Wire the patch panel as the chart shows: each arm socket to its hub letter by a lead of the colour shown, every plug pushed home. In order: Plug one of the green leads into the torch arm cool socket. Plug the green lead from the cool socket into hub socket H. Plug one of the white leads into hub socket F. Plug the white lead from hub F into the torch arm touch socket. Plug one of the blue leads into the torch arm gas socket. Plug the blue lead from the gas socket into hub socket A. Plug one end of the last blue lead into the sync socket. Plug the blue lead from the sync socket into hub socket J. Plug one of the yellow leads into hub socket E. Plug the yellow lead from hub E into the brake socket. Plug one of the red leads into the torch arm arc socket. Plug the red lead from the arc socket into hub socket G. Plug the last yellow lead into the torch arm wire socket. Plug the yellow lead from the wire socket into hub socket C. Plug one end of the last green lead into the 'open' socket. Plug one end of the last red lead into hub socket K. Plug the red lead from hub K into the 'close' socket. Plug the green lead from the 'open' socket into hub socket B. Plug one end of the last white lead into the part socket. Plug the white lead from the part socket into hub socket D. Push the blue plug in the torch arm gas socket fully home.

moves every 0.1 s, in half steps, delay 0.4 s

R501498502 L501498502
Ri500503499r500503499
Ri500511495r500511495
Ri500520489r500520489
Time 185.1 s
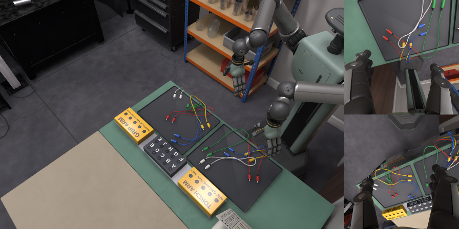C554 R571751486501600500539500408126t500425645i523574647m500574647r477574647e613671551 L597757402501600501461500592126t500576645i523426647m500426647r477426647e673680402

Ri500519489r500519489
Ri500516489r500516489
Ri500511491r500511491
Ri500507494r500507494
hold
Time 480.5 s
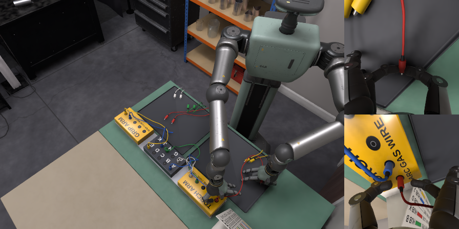C554 R544802350513597481593494535036t500472629i523601631m500526631r477604628e543714436 L603815375494600502594506466007t500514628i523411639m500489630r477412640e671713399

R498480516 L504486501i500507504r500507504
R494460525 L503476503
R493436531 L501462504t500486491i500504502m500523484r500505502e494472499
R490416535 L499448504t500489494i500504502m500518489r500504502e498468500
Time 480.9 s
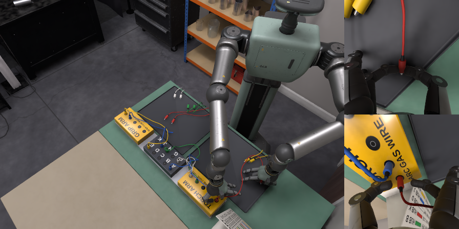C554 R544801350513597481593494535036t500472629i523601631m500526631r477603629e541713436 L603814375494600502594506466006t500513627i523414641m500489630r477415641e671713399

R494416534498490500500e456450522 L500450502t500493496i500504502m500513493r500504502e498474501
R503450530491470502500e457464527 L503474503i500502501m500512493r500503501
R510478525485450505500 L502492500t500493496r500501500
R512490528480434507500r500501499
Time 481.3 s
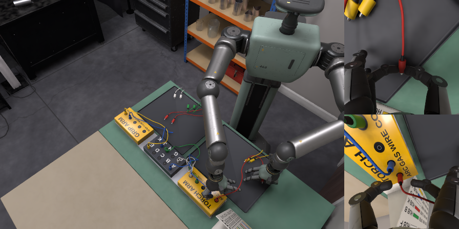C554 R543794353513597481594494535036t500472629i523601631m500526631r477602629e530709440 L604810375495600502594505467007t500513627i523420644m500489630r477421645e672709398

R511486531473424510500
R512486536471422511500 Li500499499r500498499
R512486536470422513500
R515486532469424517500
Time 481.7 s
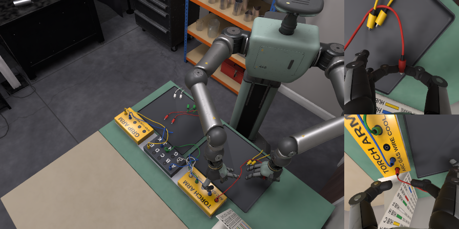C554 R544781360516596476580501560036t500472629i523601631m500526631r477602630e515701450 L604803375495600502594505467008t500514628i523423646m500489630r477425646e672706398

R515486532467424519500 L498496501499494504500
R515486532464424520500 L481488502498482516500
R513486532462426522500 L462480503499468529500
R513484532461428524500 L450474504503458540500
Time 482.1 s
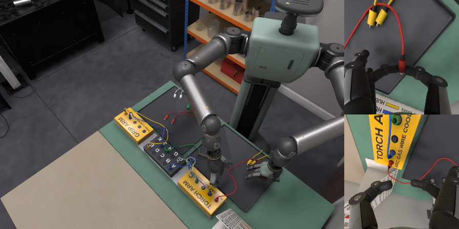C554 R546779367524592467532524591036t500472629i523601631m500526631r477603629e503699461 L604803375495600502594505466008t500514628i523422645m500489630r477423645e672706398

R513484532461430526500 L441470504505452547500i500501500m500513492
R515486532460430528500 L440470502509452549500t500491495m500515491e556540505
R515486530458432529500 L440470502513454550500t500489494m500518488
R513486530456434531500 L440468502517454549500t500487493m500521486
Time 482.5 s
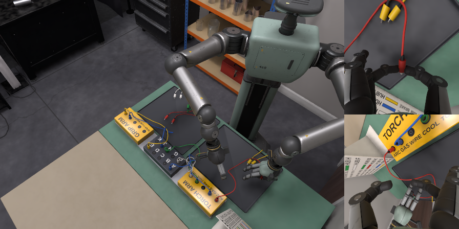C554 R549776373530585458474550583036t500472629i523601631m500526631r477603629e495698472 L597800375480598499597519483008t500514628i523422645m500489630r477423645e681710398

R513488532455436532500 L439470504521458550500t500486491m500523483
R513486532455438534500 L439468504524460553500t500484490m500525481
R519494523458444531500 L444472503525464551500t500484489m500526480
R528518505467458525500 L450474502524472545500e512556519
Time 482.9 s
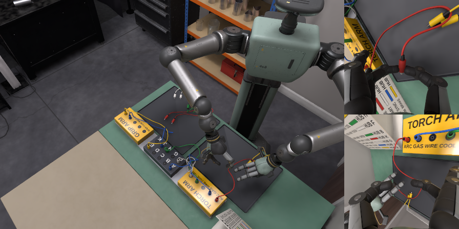C554 R552773379536579451433559546036t500472629i523601631m500526631r477603629e491697479 L584794376452587494586549515007t500514628i523423645m500489630r477423645e690716399

R531534489477474517500 L461480501522478538500
R525532481490488508500 L473486500516486527500t500485490m500525481
R518524486 L483492502510492517500
R510510494 L493492502504496509500t500487492i500501501m500522485r500501500
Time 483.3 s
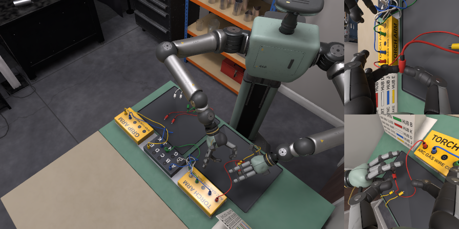C554 R555771385543570443411543486036t500472629i523601631m500526631r477603629e487699487 L569787376423563488549570551006t500513628i523423645m500489630r477423645e697733404

Lt500491494i500503502m500517489r500503501
Lt500494497m500512493
Li500501500r500500501
Lt500493496i500499499r500499500
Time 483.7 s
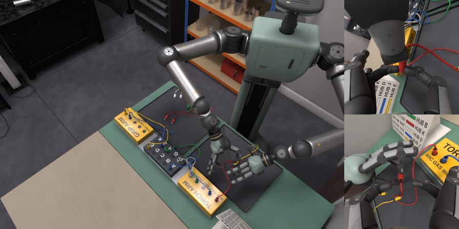C554 R560777381544569442410537475036t500472629i523601631m500526631r477603629e489702483 L563784376415550487532571563006t500513628i523423645m500489630r477423645e697739406

hold
R500498498
R501498496 Li500498499r500499499
R501498496 L502498500
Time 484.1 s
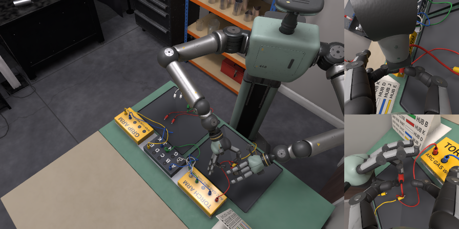C554 R560777381544569442410537476036t500472629i523601631m500526631r477603629e489702483 L563784376414550487531571563008t500514628i523425646m500489630r477424646e698739406

hold
hold
hold
hold
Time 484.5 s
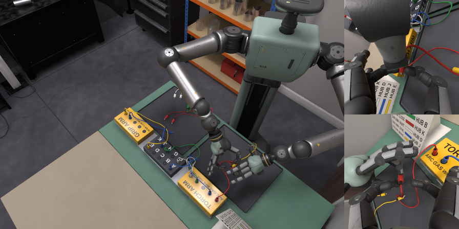C554 R560778380544569442410537476036t500472629i523601631m500526631r477603629e489702482 L563784376414550487531571563008t500514628i523423645m500489630r477424646e698739406

hold
hold
hold
hold
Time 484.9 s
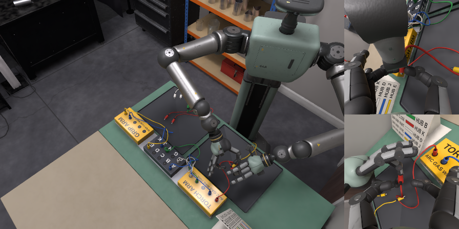C554 R560778380544569442410537476036t500472629i523601631m500526631r477603629e489702482 L563784376414550487531571563008t500514628i523423645m500489630r477423645e697739406

hold
hold
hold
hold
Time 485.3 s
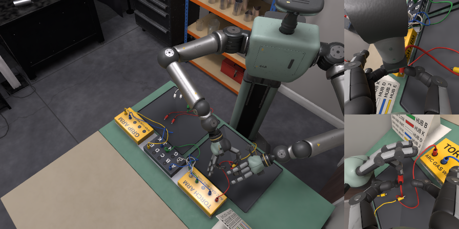C554 R560778380544569442410537476036t500472629i523601631m500526631r477603629e489702482 L563784376414550487531571563008t500514628i523423645m500489630r477423645e697739406

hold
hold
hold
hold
